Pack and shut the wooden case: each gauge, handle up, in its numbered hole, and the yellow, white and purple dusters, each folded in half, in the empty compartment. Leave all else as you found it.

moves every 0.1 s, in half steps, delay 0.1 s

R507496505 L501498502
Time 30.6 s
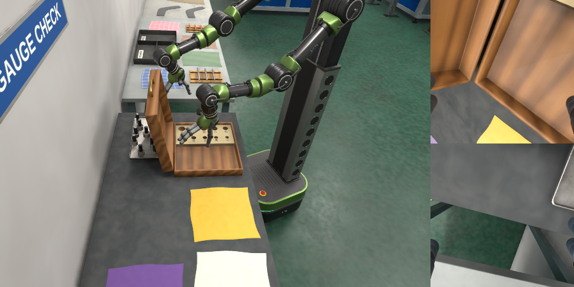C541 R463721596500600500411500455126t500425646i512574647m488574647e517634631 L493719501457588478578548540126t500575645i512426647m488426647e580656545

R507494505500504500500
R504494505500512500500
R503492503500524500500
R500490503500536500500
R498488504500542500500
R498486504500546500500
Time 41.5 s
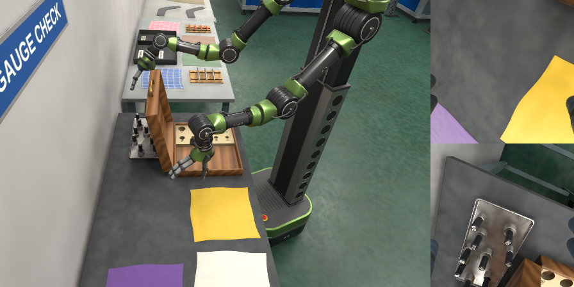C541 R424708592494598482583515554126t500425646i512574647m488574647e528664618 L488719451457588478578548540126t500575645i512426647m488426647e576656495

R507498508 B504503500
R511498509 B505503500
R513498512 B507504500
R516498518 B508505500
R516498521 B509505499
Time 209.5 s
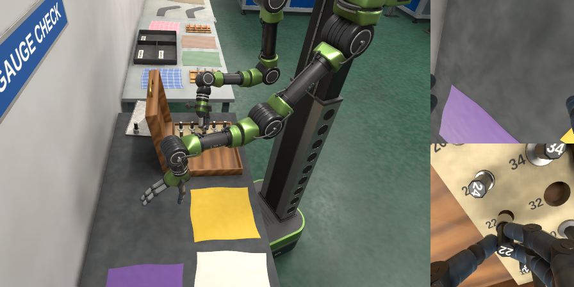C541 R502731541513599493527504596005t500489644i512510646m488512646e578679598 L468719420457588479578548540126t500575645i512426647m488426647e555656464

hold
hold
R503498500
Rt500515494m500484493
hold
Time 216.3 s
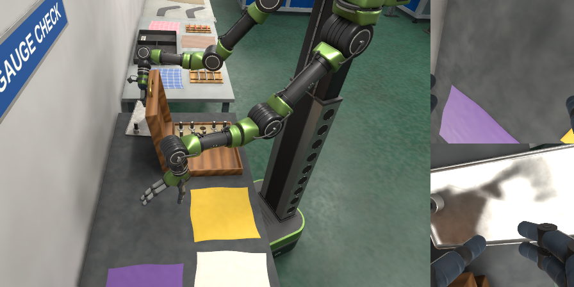C541 R420726581503599490507510599032t500475645i512524647m488524647e505660596 L468719420457588478578548539126t500575645i512426647m488426647e556656464

R478504399
R492502390
R498502392
R501502404
R501502425
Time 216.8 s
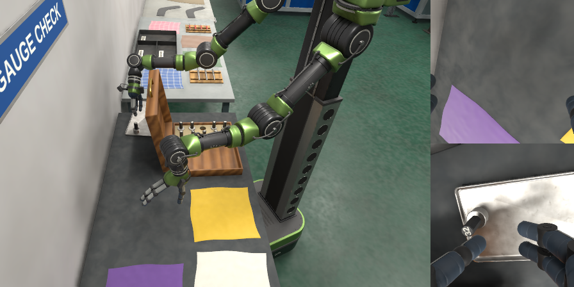C541 R416727560502599489506511599032t500475645i512524647m488524647e501657587 L468719420457588478578548539126t500575645i512426647m488426647e556656464

R501500446
R502500469
hold
hold
hold
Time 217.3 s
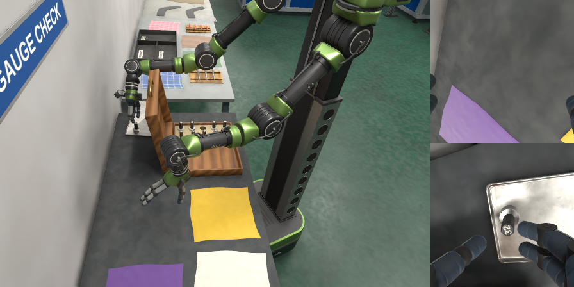C541 R415728550502599489506511599032t500475645i512524647m488524647e500656584 L468719420457588478578548539126t500575645i512426647m488426647e556656464

hold
hold
R504498499
hold
R506496500
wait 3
R504506499
R504514499
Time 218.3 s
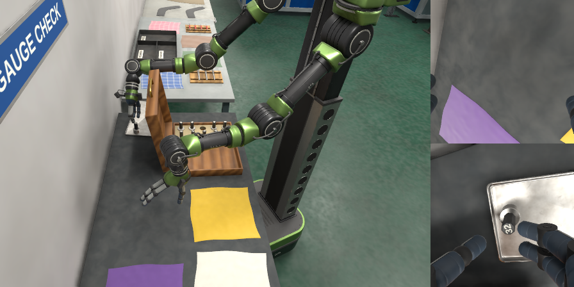C541 R416728550502599489506511599032t500475645i512524647m488524647e501657584 L468719420457588478578548539126t500575645i512426647m488426647e556656464

R503526497
R502534499
R502538499
R503534500
R504526502
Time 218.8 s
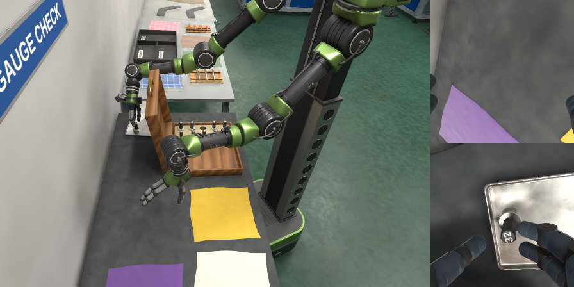C541 R416734550502599489506511599032t500475645i512524647m488524647e498654583 L468719420457588479578548539126t500575645i512426647m488426647e556656464

R504518502
hold
hold
R504498499
R504498499
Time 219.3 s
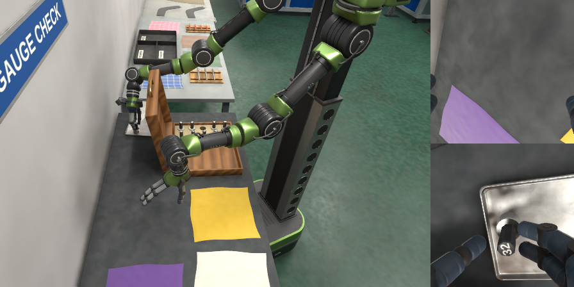C541 R416738550502599489506511599032t500475645i512524647m488524647e496653583 L468719420457588479578548539126t500575645i512426647m488426647e556656464

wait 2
Rt500505500i500495500m500495500
hold
Ri500495500m500495500
Rt500505500i500495500m500495500
Rt500505500i500495500m500495500
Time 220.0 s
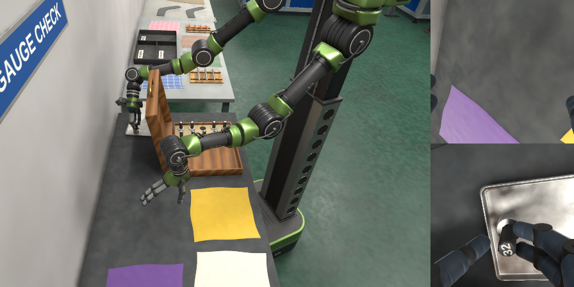C541 R416738550502599489506511599021t500480645i512518647m488518647e496653583 L468719420457588479578548539126t500575645i512426647m488426647e556656464

Ri500495500m500495500
Rt500505500i500494500m500498500
Rt500505500i500494500m500501500
Ri500497500m500501500
Rt500501500i500498499m500498500
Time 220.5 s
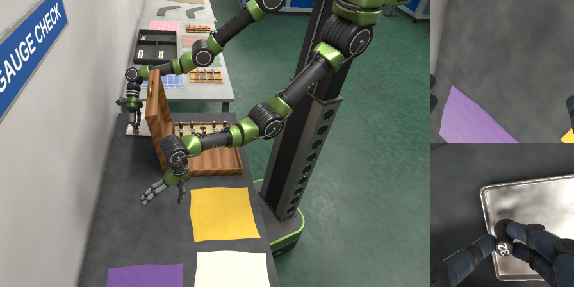C541 R416738550502599489506511599011t500487646i512513647m488516647e496653583 L468719420457588478578548539126t500575645i512426647m488426647e556656464

Rt500507497i500493497m500492498
Rt500513493i500487494m500487495
Rt500518491i500484493m500486494
Rt500511495i500489496m500492497
Ri500489496
hold
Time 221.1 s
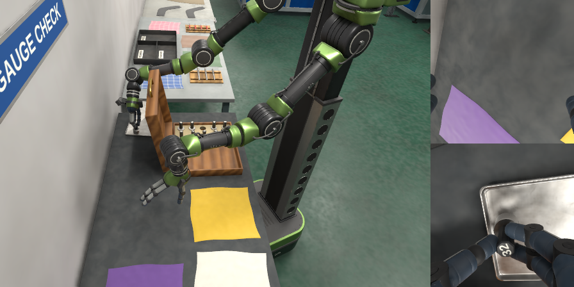C541 R416738550502599489506511599006t500489644i512512647m488512646e496653583 L468719420457588478578548539126t500575645i512426647m488426647e556656464

hold
R504482505
R503466513
R503454540
R504452568
R505456591t500511495i500487495m500490496
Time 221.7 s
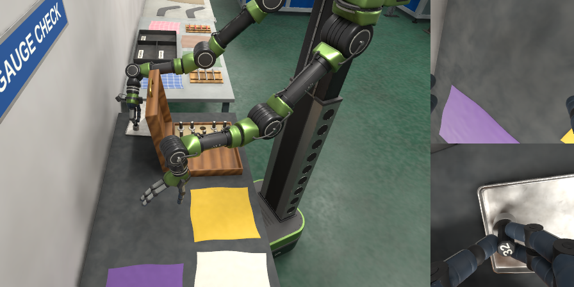C541 R416732556502599489506511599006t500489644i512512647m488512646e500656586 L468719420457588479578548540126t500575645i512426647m488426647e556656464

R508460603t500513494i500486494m500489495
R513462606t500515493i500485493m500487495
R522462603
R535462597i500485493m500488495
R548462588
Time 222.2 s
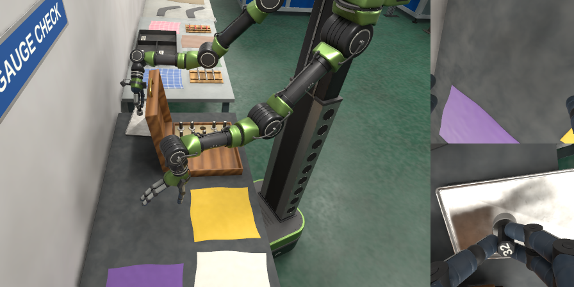C541 R418724578501599489506511599005t500489644i512511646m488512646e505661595 L468719420457588479579548539126t500575645i512426647m488426647e556656464

R568468568
R585474548503502500500
R601480531504504499500
R611482520504506499500
R614482517504506499500
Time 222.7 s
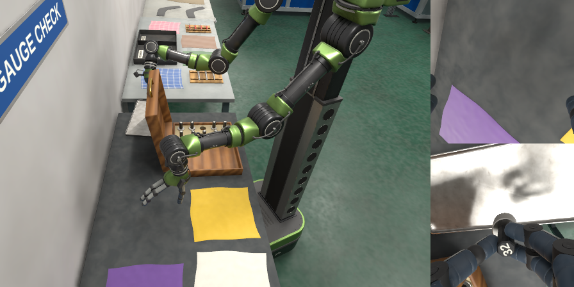C541 R436719589501600490508510599005t500489644i512511646m488512646e522671598 L468719420457588478578548539126t500575645i512426647m488426647e556656464

R614484514503506497500
R614486512505506496500
R614488506505506496500
R612492495506508498500
R612494485506508498500
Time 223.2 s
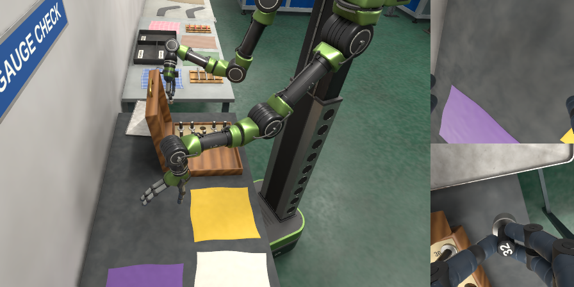C541 R460717591501600493513506599005t500489644i512511646m488512646e545679595 L468719420457588478578548539126t500575645i512426647m488426647e556656464

R609496473506508498500
R604498464506508498500
R589498443506510498500
R570498425506510498500
R557498407506510498500
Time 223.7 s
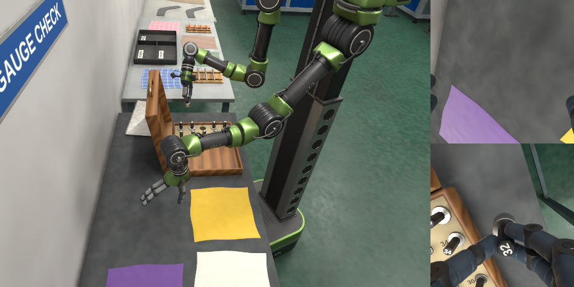C541 R480716582502600498520502598005t500489644i512511646m488512646e566681591 L468719420457588478578548540126t500575645i512426647m488426647e555656464

R552500401504510499500
R554500404504508499500
R561504415503508500500
R571512432
R574526451
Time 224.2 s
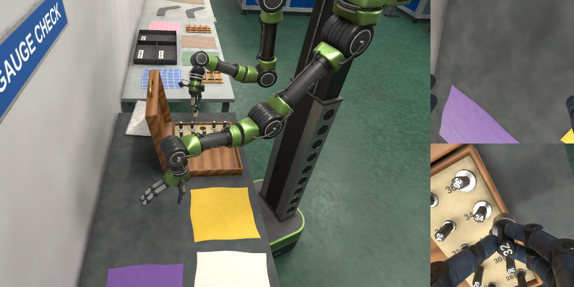C541 R492717562503600502526498597005t500489644i512511646m488512646e579679594 L468719420457588479578548540126t500575645i512426647m488426647e555656464

R560544471
R538556485500500500500
R519556494
R507546499
R503528500
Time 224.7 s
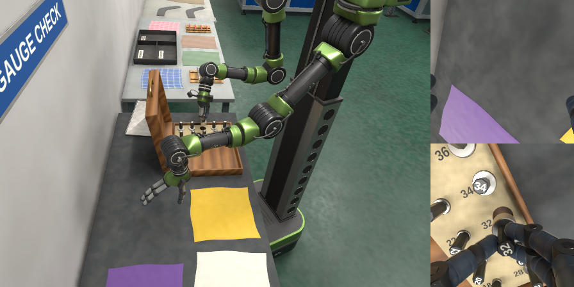C541 R500728558503600502526497597005t500489644i512511646m488512646e586678598 L468719420457588479578548540126t500575645i512426647m488426647e555656464

hold
hold
hold
hold
hold
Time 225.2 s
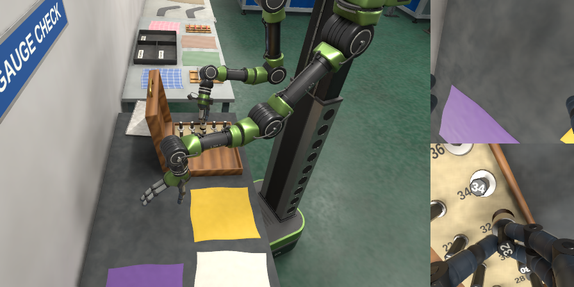C541 R500730558503600502526497597005t500489644i512511646m488512646e587678598 L468719420457588479578548540126t500575645i512426647m488426647e555656464

hold
hold
R500500500
hold
hold
R501498502
hold
Rt500514494i500484493
hold
hold
R500498500
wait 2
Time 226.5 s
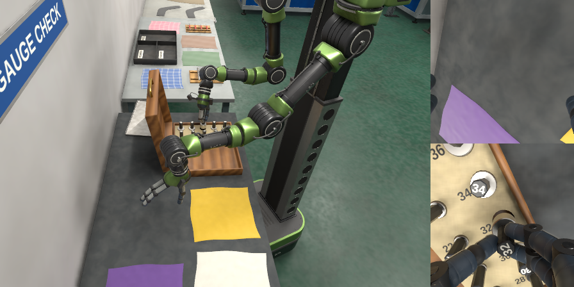C541 R500730558503600502526497597005t500489644i512511646m488512646e586678597 L468719420457588479578548540126t500575645i512426647m488426647e555656464

R501500502
R501502502
R501504502
R501508502
R501508502
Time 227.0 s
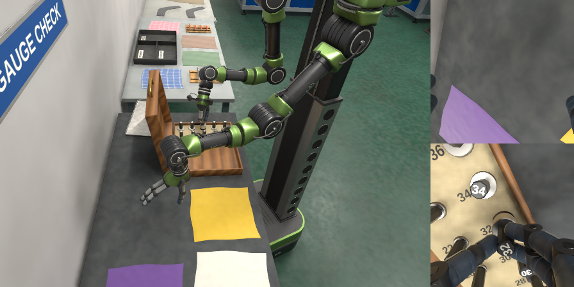C541 R500731558503600502526497597005t500489644i512511646m488512646e586678597 L468719420457588479578548540126t500575645i512426647m488426647e555656464

R503510500
R503510500
R503510500
R501510502
R501510502
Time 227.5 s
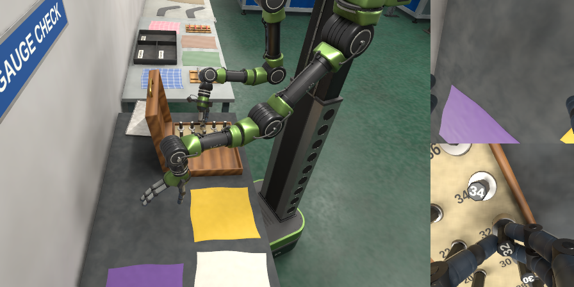C541 R500734558503600502526497597005t500489644i512511646m488512646e586678597 L468719420457588479578548540126t500575645i512426647m488426647e555656464

R501510502
R503510500
R503510500
R503510500
R501508502
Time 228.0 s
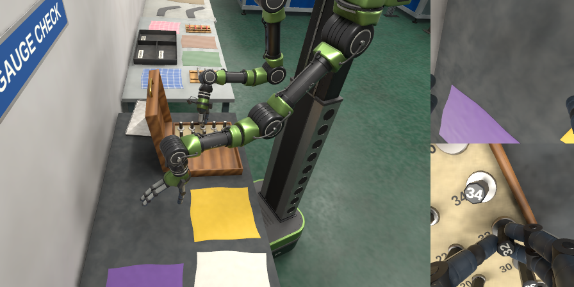C541 R500736558503600502526497597005t500489644i512511646m488512646e586678597 L468719420457588479578548540126t500575645i512426647m488426647e555656464

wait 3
Rt500507497i500492496m500494497
Rt500499500i500499500m500499500
Rt500498500i500501500m500502500
Rt500497500i500503500m500503500
Rt500497500i500504500m500504500
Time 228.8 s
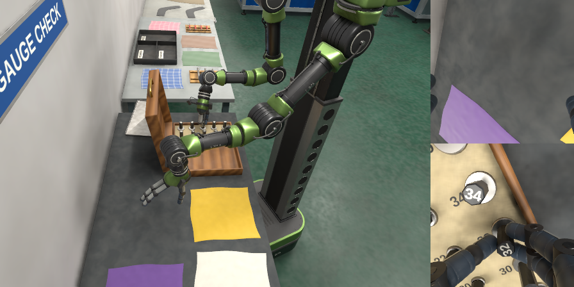C541 R500737558503600502526497597010t500486644i512513647m488514646e586678597 L468719420457588479578548540126t500575645i512426647m488426647e555656464

Rt500492500i500510500m500508500
Rt500490501i500511500m500511500
Ri500508500m500508500
Rm500504500
hold
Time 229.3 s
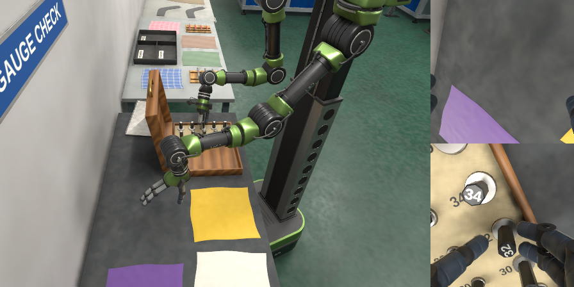C541 R500737558503600502526497597031t500476645i512524647m488524646e586678597 L468719420457588479578548540126t500575645i512426647m488426647e555656464

Rt500499500
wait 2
R503482500
R500462503
R490442506
R475434517
R455440531
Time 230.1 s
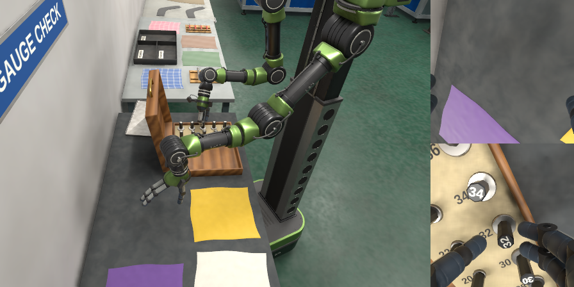C541 R499730559503600502526498597032t500475645i512524647m488524646e585678596 L468719420457588479578548540126t500575645i512426647m488426647e555656464

R439452546
R434470564500506500500
R437482577500510500500
R446492587500516500500
R450496592501516502500
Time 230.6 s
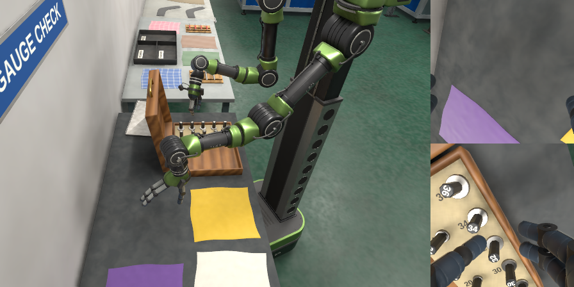C541 R487723569503600501529498596032t500475645i512524647m488524646e576680592 L468719420457588479578548540126t500575645i512426647m488426647e555656464

R457498588501516502500
R462498578501514502500
R471498560503510500500
R479498545503508500500
R488500526
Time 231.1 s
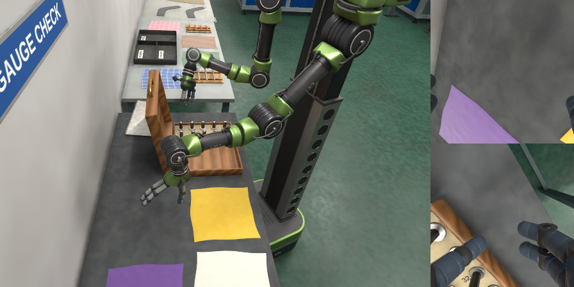C541 R477722587503600501539498592032t500475645i512524647m488524646e566681590 L468719420457588479578548540126t500575645i512426647m488426647e555656464

hold
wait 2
R503498500
hold
hold
R486500512500508500500t500495500i500505500m500504500
